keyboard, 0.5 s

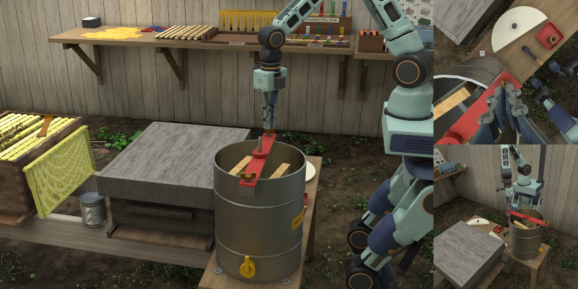R 160 590 1515, 0 100 -1, 74 1 68, 3. Base. Camera 1000, -1 40 92, 100 2 0

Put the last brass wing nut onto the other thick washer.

> w1 e61 l1 x3
